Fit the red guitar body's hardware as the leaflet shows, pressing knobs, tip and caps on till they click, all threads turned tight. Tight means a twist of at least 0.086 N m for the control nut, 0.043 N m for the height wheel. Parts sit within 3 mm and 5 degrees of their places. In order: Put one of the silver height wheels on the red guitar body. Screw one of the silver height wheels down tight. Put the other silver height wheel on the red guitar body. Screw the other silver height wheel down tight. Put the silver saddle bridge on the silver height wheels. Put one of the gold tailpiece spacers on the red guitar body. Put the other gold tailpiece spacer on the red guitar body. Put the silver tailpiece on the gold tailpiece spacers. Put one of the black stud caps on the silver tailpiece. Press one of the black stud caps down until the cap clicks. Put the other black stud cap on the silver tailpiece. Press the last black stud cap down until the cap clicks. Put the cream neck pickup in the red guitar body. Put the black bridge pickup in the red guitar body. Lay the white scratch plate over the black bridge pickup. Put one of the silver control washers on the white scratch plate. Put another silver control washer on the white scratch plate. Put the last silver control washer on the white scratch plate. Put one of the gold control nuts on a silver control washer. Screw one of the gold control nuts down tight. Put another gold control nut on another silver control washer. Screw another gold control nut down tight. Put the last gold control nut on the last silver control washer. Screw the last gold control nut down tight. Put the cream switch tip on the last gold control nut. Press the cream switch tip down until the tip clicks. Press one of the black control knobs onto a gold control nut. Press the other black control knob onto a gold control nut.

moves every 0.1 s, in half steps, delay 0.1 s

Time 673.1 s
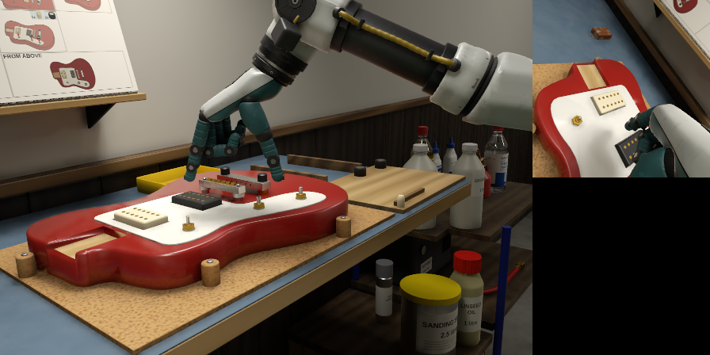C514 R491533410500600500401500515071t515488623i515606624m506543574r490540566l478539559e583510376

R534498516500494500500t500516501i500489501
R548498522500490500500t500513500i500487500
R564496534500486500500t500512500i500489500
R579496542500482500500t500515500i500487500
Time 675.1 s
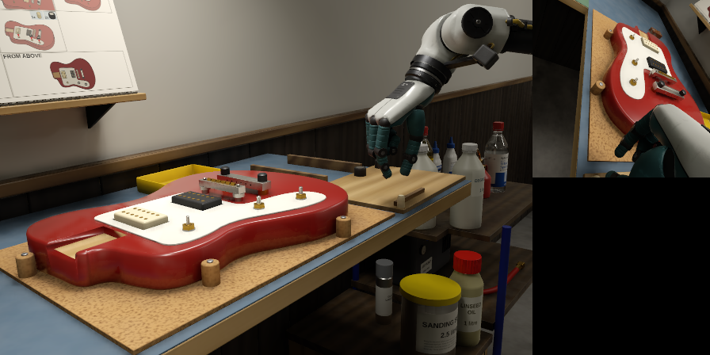C514 R554543444500600500407500464008t515530624i515563625m506544574r490540566l478539560e654496436

R508524503500494500500
R502518498500496500500
R498508498
hold
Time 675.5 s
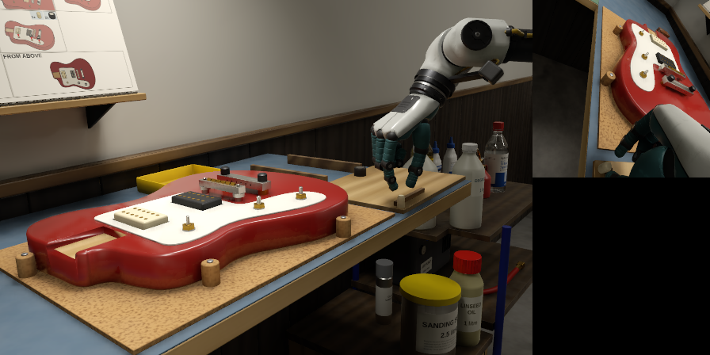C514 R556548445500600500408500461008t515530624i515563625m506544574r490540566l478539560e654497435

R500498498
hold
hold
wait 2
R496498500
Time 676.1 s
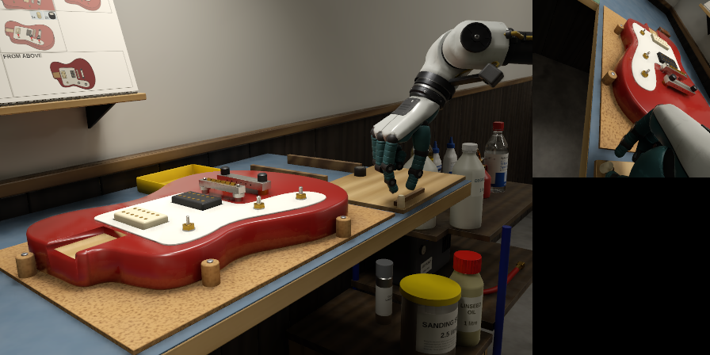C514 R556549445500600500408500461008t515530624i515563625m506544574r490540566l478539560e654497434

hold
hold
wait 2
R500500498
R500502498
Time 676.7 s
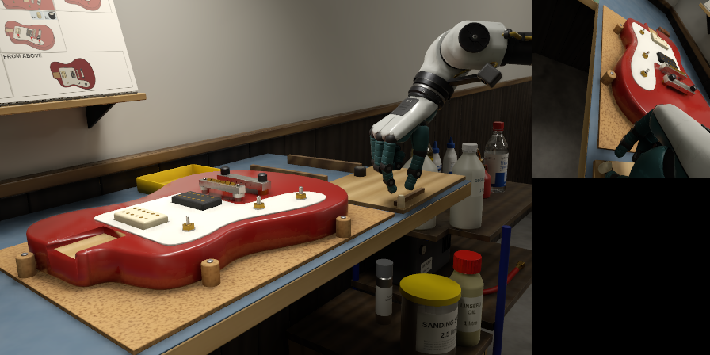C514 R556549445500600500408500461008t515530624i515563625m506544574r490540566l478539560e653498434

R500504498
R498506498
R499506496
R499506496
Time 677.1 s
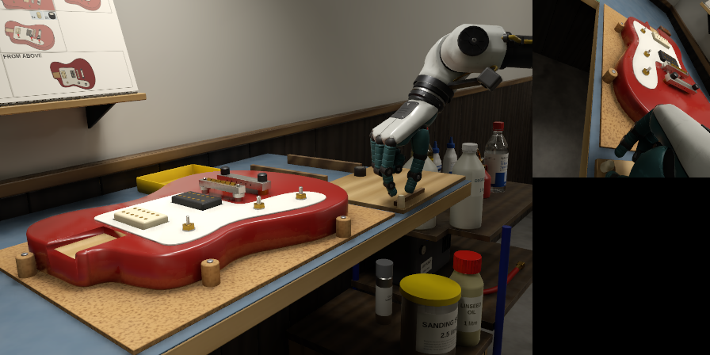C514 R556550445500600500408500461008t515530624i515563625m506544574r490540566l478539560e653499433

R500508498
R500508500
R500508498
R500506498
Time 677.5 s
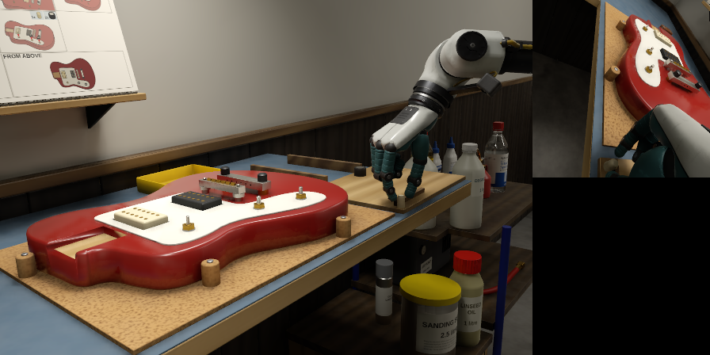C514 R556552445500600500408500461008t515530624i515563625m506544574r490540566l478539560e653501432

R500508498
R498506498
R498504498
hold
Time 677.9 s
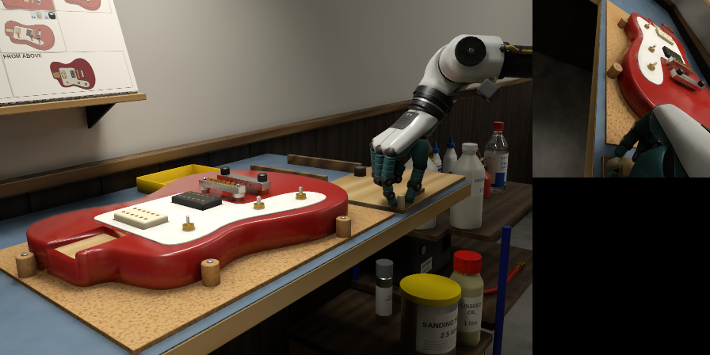C514 R556554445500600500408500461008t515530624i515563625m506544574r490540566l478539560e652502431

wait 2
Rt500505500i500495500
hold
Rt500505500i501494500
Rt500505500i501494500
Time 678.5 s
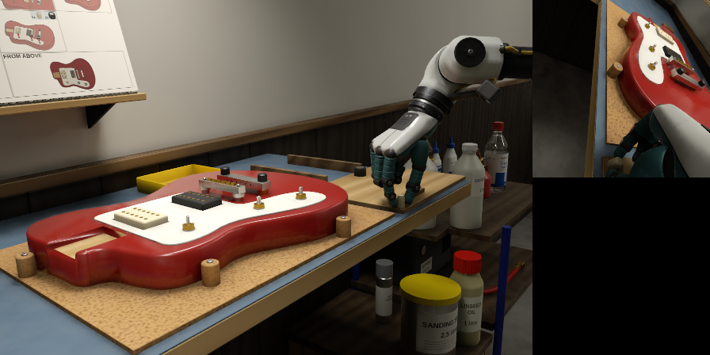C514 R556554445500600500408500461002t515534624i516559626m506544574r490540566l478539560e652502431

Rt500503499i500496499
Rt501509497i501490496m500500498r500500498l501500498
Rt502515494i503485493m500500497r500500497
Rt502517493i503484493m500500497r500500497l501500497
